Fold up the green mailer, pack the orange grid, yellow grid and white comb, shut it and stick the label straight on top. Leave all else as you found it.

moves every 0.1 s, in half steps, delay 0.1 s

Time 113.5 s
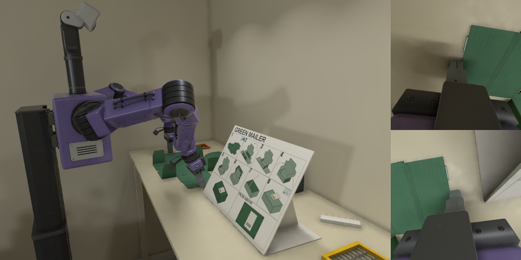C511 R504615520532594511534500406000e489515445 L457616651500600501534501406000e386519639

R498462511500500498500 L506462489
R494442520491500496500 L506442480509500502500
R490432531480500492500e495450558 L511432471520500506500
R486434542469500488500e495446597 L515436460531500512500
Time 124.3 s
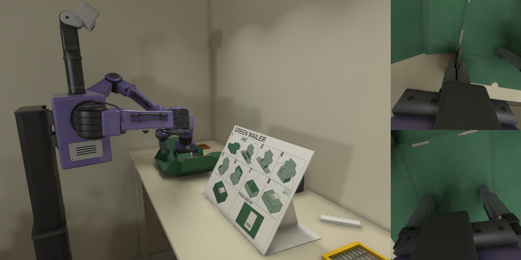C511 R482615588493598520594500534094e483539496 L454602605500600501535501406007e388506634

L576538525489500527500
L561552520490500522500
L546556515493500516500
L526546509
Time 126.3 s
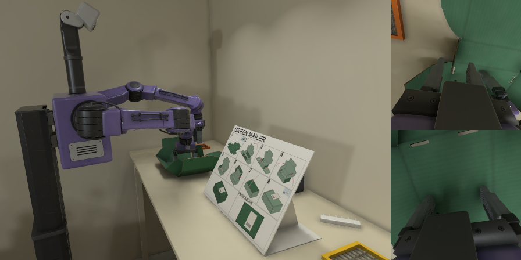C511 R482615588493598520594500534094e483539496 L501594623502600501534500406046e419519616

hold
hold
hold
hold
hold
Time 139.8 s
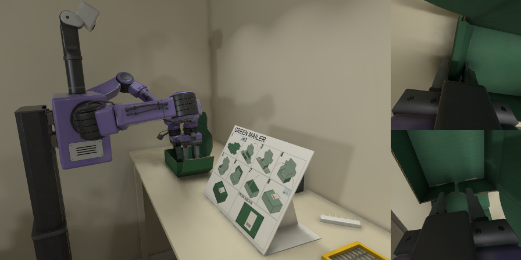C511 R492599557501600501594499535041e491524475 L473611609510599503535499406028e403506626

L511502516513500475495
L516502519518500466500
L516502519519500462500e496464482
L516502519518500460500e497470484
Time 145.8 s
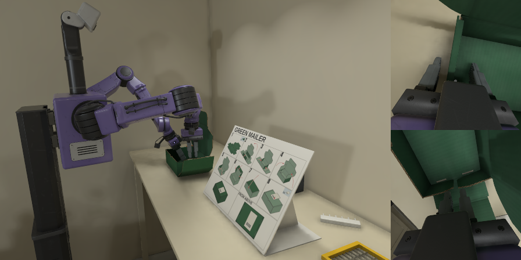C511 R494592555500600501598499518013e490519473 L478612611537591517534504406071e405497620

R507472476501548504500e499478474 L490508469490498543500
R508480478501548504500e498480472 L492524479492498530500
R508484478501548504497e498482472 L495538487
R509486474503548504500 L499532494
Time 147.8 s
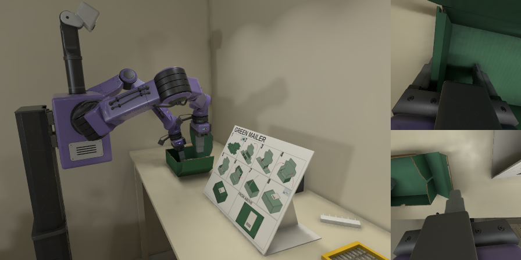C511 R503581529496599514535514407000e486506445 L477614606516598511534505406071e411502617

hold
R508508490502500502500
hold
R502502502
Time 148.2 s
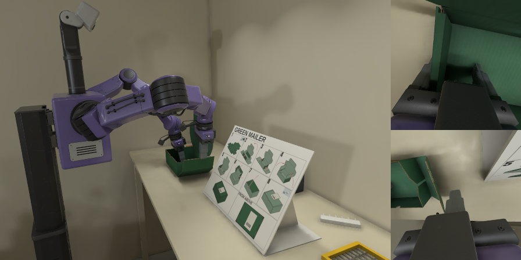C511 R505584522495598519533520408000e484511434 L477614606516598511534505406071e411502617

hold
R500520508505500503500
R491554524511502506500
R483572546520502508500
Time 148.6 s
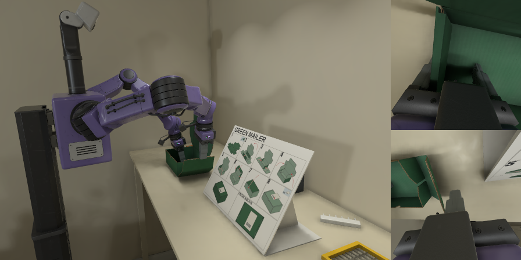C511 R505586523494598520533521408000e484511434 L477614606516598511534505406071e411502617

R475560568524502507500e519538523
R472534583526502507500
R470508594524502507500
R470500596524500507523
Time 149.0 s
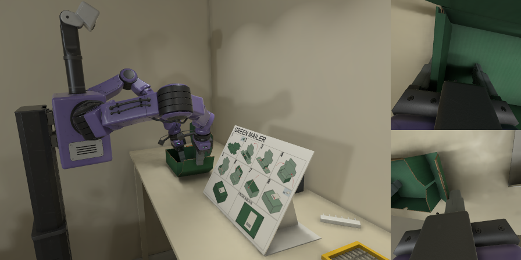C511 R500595534490594532530534411000e487516438 L477614606516598511534505406071e411502617

R472502595524500507500
R474512595520500506540e516524550
R476512586513500505533
R481508567
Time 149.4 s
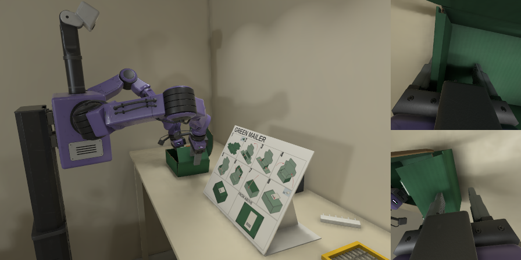C511 R495595549486589543529546416056e490518446 L477614606516598511534505406071e411502617

R490506541
R492510532493500497500
R490520543482500493500
R487530547469500490500
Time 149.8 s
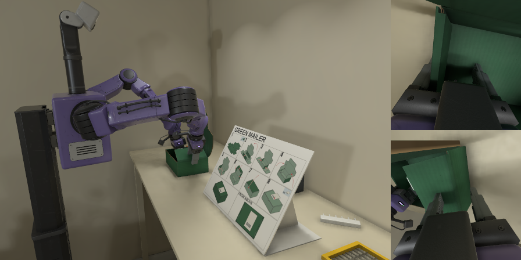C511 R493596557486589543529546416056e491520453 L477614606516598511534505406071e411502617

R491534538461500487500
R496536521454500485500e483476609
R502536508454500485500
R504540499456502484500
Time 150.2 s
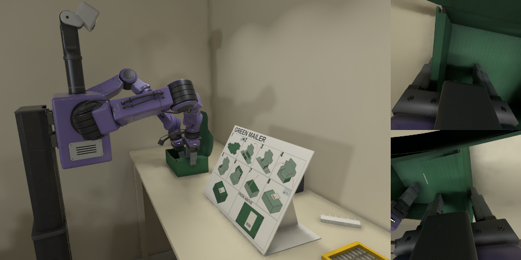C511 R491601562493597523531524408056e490515471 L477614606516598511534505406071e411502617

R507546495463500487497
R508548490475502485500
R511544484489500478491
R509532484500500478500e495488505
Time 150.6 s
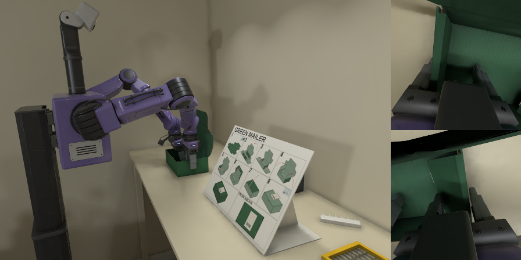C511 R491608561502600503532502405045e486514485 L476614606516598511534505406071e411502617

R506522489503500485500
R505510495
hold
R504502501500500500484
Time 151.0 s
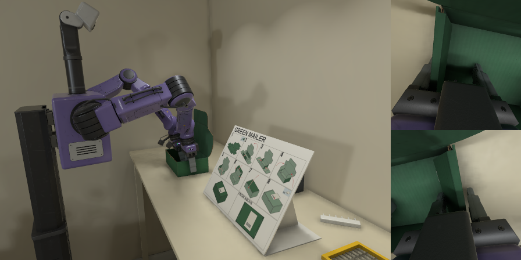C511 R492611559510599504532501405044e486513486 L476614606516598511534505406071e411502617

R504502501
hold
hold
R507502503500500492495
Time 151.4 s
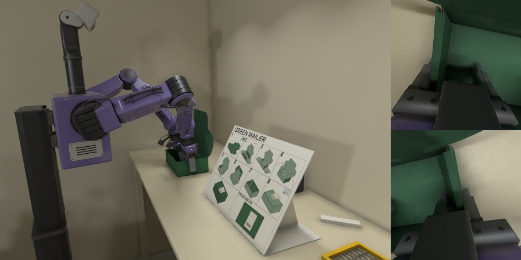C511 R492611559510599504532501405030e486513485 L476614606516598511534505406071e411502617

R513500504504500479500
R519500504508500468500
R523500504511502461500e478460521
R525498503510502457492e475464527
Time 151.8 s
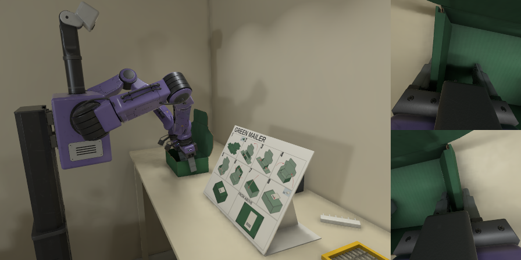C511 R493611559521597509532502405028e485510486 L477614606517598511534505406071e411502617

R527498503510502457500
R525506501509502455500
R520520500509502455500
R514528499509502464500
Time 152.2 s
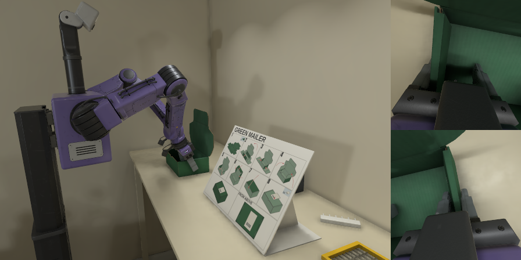C511 R495610559543589516532502405024e481504490 L477614606517598511534505406071e411502617

R510528498504502477500
hold
hold
R505514497498502498496
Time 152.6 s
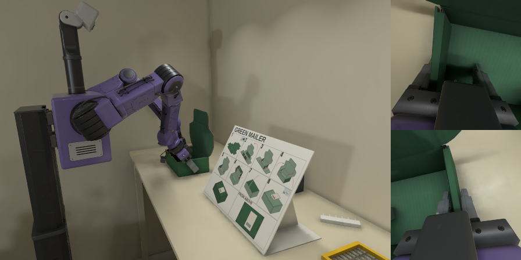C511 R496611560554582520532501405023e477503495 L477614606517598511534505406071e411502617

R507506496
R507502496498502498490
hold
R506504499495502497491
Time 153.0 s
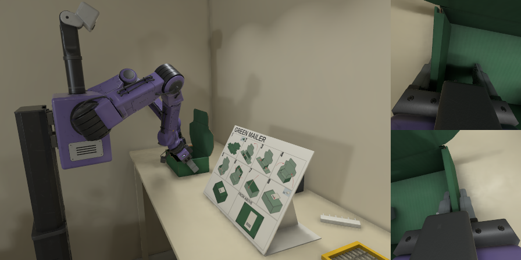C511 R496611559554582521532503405017e478502494 L477614606517598511534505406071e411502617

R506504499495502497491
R505506497496502499492
R506506499498502498492
R506506499498502498493
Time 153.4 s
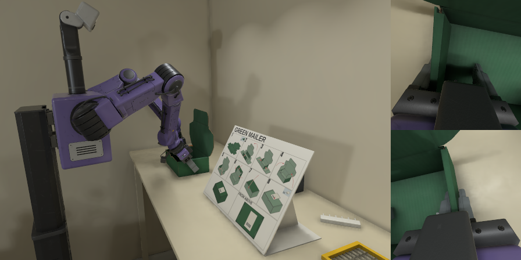C511 R497611559554582520533501406014e477502495 L477614606517598511534505406071e411502617

R504506501498502498493
R504506501498504498493
R504506501500504500493
R504506501500504500500
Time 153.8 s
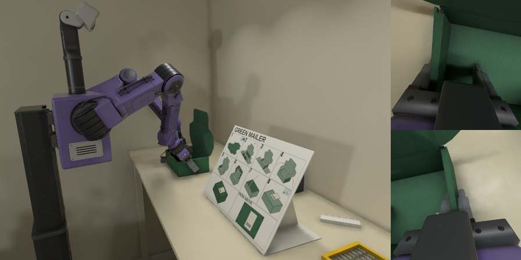C511 R497611559554582520533500406013e477502495 L477614606517598511534505406071e411502617

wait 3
R506514501500504500508
R506522499
R506532499
R506538499
R506540499
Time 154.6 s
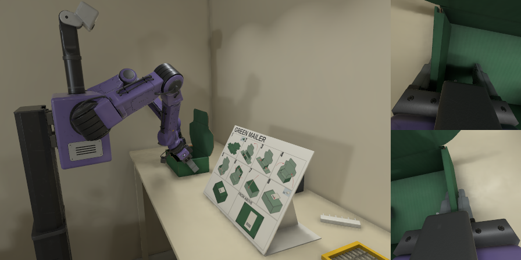C511 R497611558554582520534501406013e477502495 L477614606517598511534505406071e411502617

R506534499500502498508
hold
hold
hold
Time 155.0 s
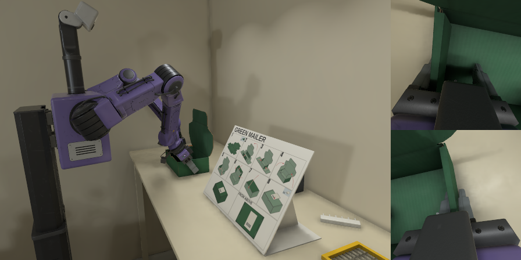C511 R496612558552584519533501406014e478503495 L477614606517598511534505406071e411502617

R510530500502504491510
R510530500502504491506
R509528502
R509528502500502492500
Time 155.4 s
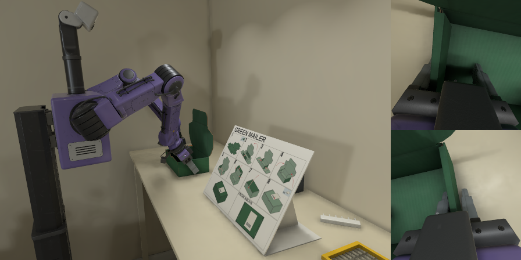C511 R496612558551584519533501406024e478503495 L477614606517598511534505406071e411502617

hold
hold
hold
R507504507499502494510
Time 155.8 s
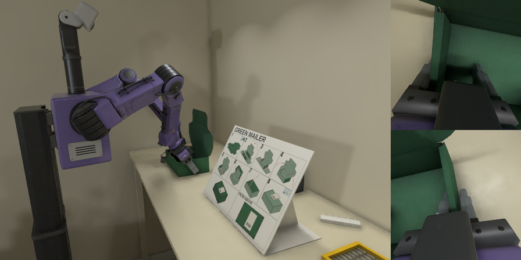C511 R496613558551584519533501406020e478503495 L477614606517598511534505406071e411502617

R508478509500502498500e495488497 L498514500
R508436511499502496500e490462482 L498476500
R507398507499502496500e485438464 L496430501
R498376492498500500500e483426444 L498384500
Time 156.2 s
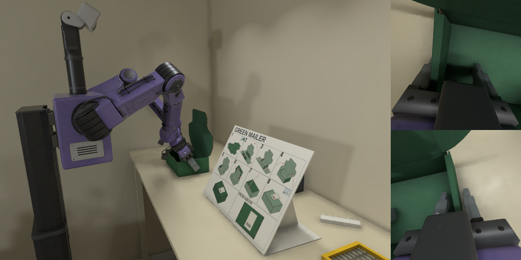C511 R497607560551584518532501405030e477501493 L477613606515598511534505406072e411501617

R497378474495498507500e489432425 L495366503
R498412447492494520500e505456405 L490384531500500502500
R502450426488492531500e521482392 L489412566497500505500
R505482411484490540500e530506386 L488450602494498509500
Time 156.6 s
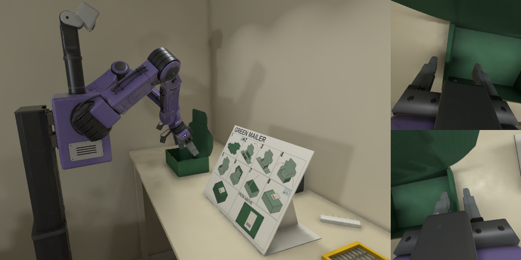C511 R497588554546588516534500406030e476490481 L475592608515598512533507406072e402492618

R504496407482488542500e531520388 L486478623492498510500
R501498404482488544500e525528393 L484494634492498510500
R498498400482488542500e519532402 L482500636492498510465
R498498398482488542500e515534409 L490500635492500510500
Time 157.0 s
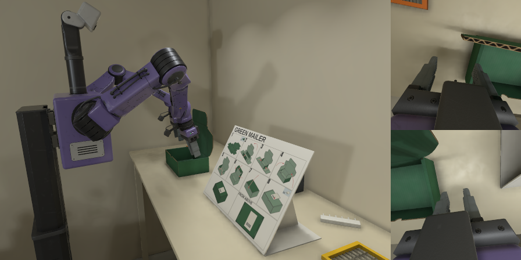C511 R498587539523597509540499408030e481492462 L473588629510599508534504406072e393495626

R499498404484488542500 L508500631492500512470
R501500433488492531500 L545500611492498512500
L574502585492498510500
L567502550
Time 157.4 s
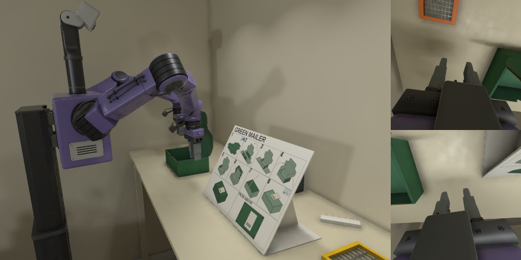C511 R497586524502600502546501411030e482497448 L476587650503600502534501406037e395504630

L539502521498500502500
L513500505
hold
hold
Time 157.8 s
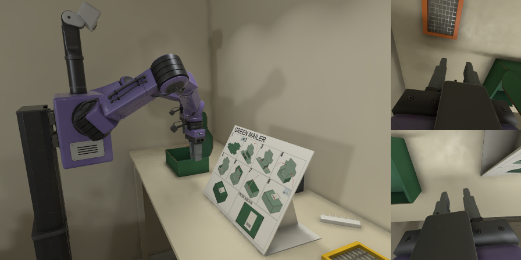C511 R498586524500600501546500411030e482497448 L483588654501600500534500406037e406511626

L502500500
hold
hold
R502502500
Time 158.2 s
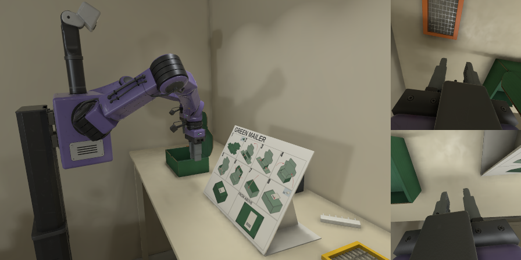C511 R498586524500600501546500411030e482497448 L483588654501600501534500406037e406511626

hold
hold
hold
B501500500
B510500500
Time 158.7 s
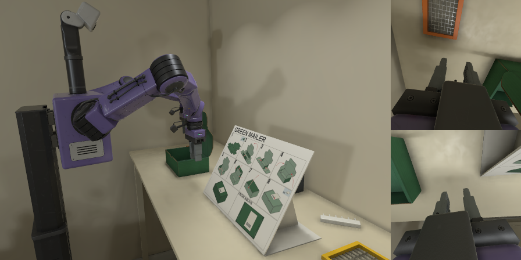C511 R498587524500600501546500411030e483497448 L483588654501600501534500406037e406511626

B524500500
B538500501
B544500501
B542500500
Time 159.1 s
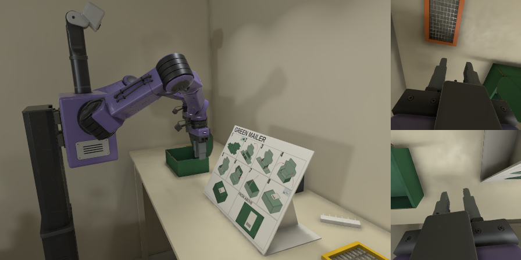C511 R505586527501600501546500411030e491497452 L490586658502600501534500406037e414511630

B532500500
B516500500
hold
hold
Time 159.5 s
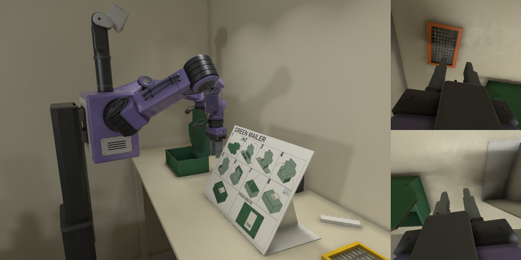C511 R520588535499600500546500411030e503497459 L505589666500600500534500406037e426511637

hold
hold
hold
hold
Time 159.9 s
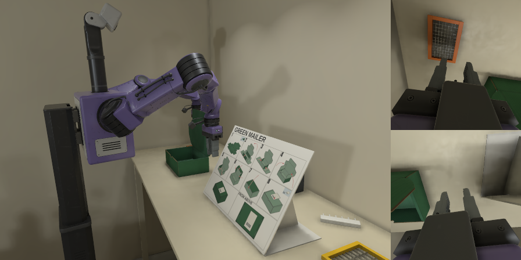C511 R516586533501600501546500411030e503497458 L501586664502600501534500406037e426511637

hold
hold
hold
hold
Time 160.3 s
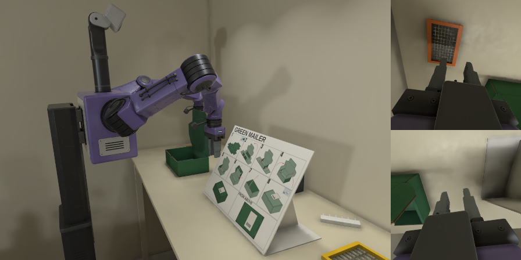C511 R518587534500600501546500411030e503497459 L503588665501600501534500406037e426511637

hold
L504540501
L502576500500498502500
L500606500498498502500
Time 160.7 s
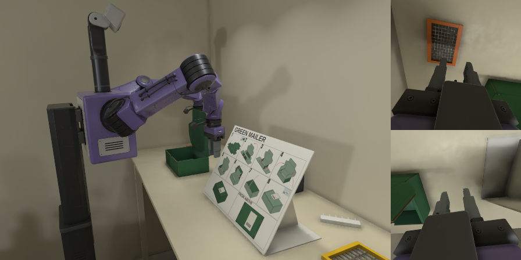C511 R518587534500600501546500411030e503497458 L503589665501600501534500406037e426511637

L502614502498496502500
L504610501
L504596501
L502566500
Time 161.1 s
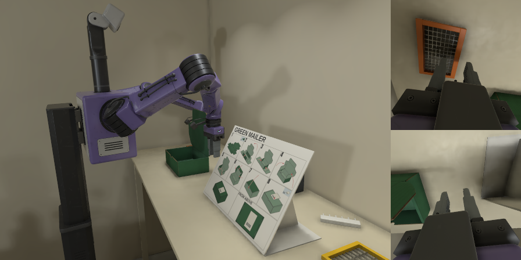C511 R518587534500600501546500411030e503497458 L503607665499600500536500407037e431522635

L500534500
L500512498
hold
hold
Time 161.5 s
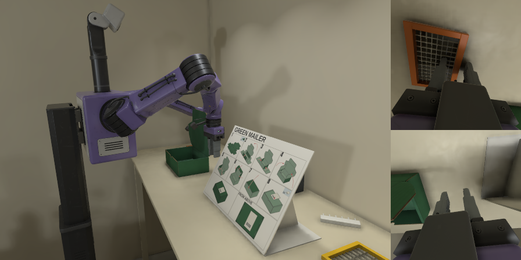C511 R518587534500600501546500411030e503497458 L504615665500600500536500407037e433527634

L500506500498500500463
hold
hold
hold
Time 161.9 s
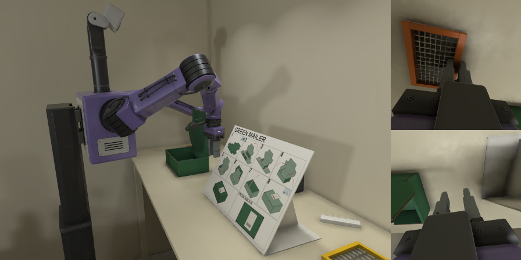C511 R518587534500600501546500411030e503497459 L504615665500600500536500407012e433527634

L500500500
L500476500
L500446500
L500418500e480452510
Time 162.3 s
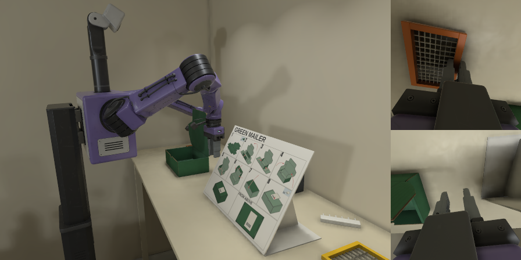C511 R518587534500600501546500411030e503497458 L504613665500600500536500407012e433527634

L498412498e479452508
L498434498e485470507
Le494484501
hold
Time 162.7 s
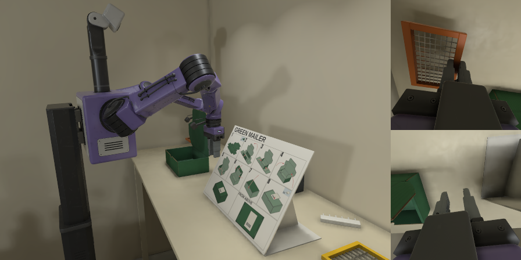C511 R518587534500600501546500411030e503497459 L504601665500600500536500407012e430519636

hold
hold
hold
hold
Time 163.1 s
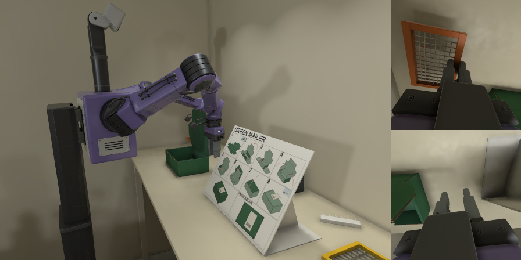C511 R518587534500600501546500411030e503497459 L504600665500600499536499407012e430519636

hold
L500498498
hold
L498496498
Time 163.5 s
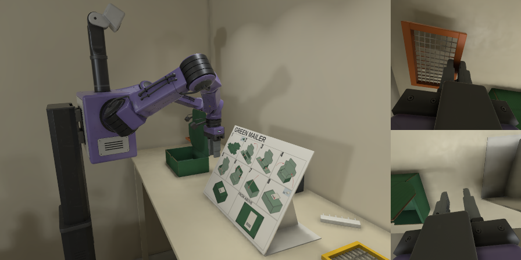C511 R518587534500600501546500411030e503497459 L504600665500600499536500407012e430519636

hold
hold
hold
hold
L493456495502504500500
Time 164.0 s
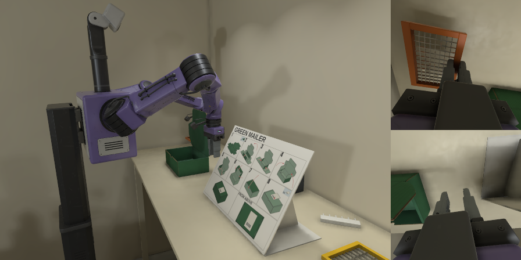C511 R518587534500600501546500411030e503497459 L503600665500600499536500407012e429518636

L482418489502508500500
L450416475502522500500
L419444461500534502500e409434535
L398476449498544502500
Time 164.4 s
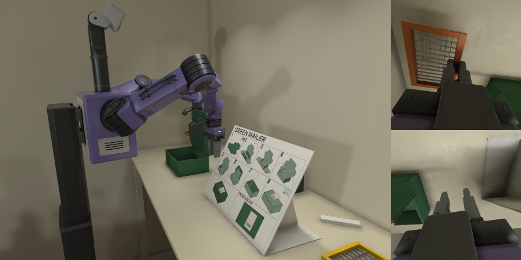C511 R518587534500600501546500411030e503497459 L499589662500600501529501404012e424510637

L393492446498548502500
L393498444498550502500
L394500440498550502500
L399500433498550502500e399496524
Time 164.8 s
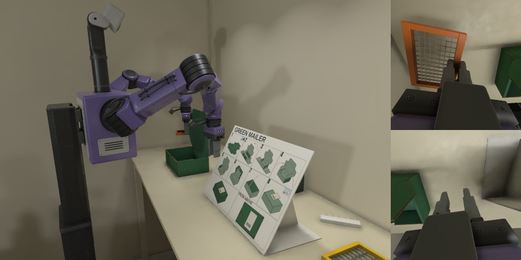C511 R518587534500600501546500411030e503497458 L481587654500600501502501400012e406502644

L405500425498548502500
L414500419498548502500
L423500411500550502500
L438500402500550502500e450508506
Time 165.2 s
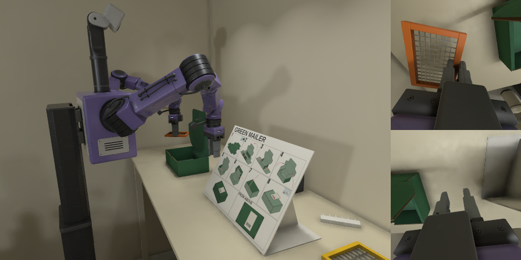C511 R518587534500600501546500411030e503497458 L466587641500600500474500403012e390501647

L453498395500550500500e472504502
L471498394500550500500e500496498
L489500392498550500500e527484493
L509500390498550502500e556476487
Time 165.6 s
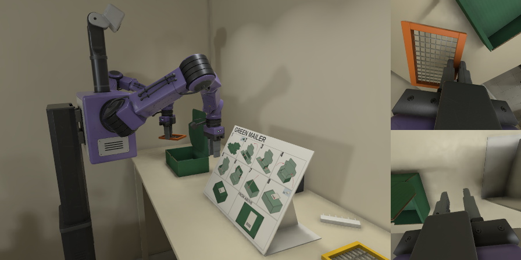C511 R518587534500600501546500411030e503497458 L458587624500600501448501415012e383502648

L525502389498548502500e579472478
L537500389500548500500e590476472
L543500387500548498500e597480466
L547500387498550498500e598486462
